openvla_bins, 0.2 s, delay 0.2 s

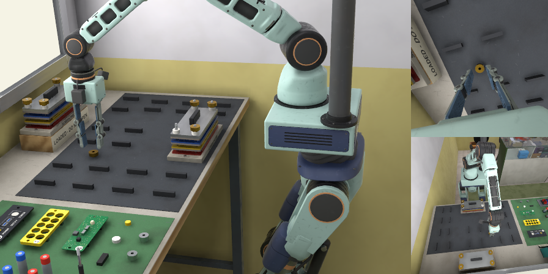R -321 8 1779, 4 91 42, 96 7 -26, 38. Base. Camera 776, -5 -91 -41

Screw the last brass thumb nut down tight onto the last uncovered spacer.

128 134 131 128 128 128 70 128 128 128
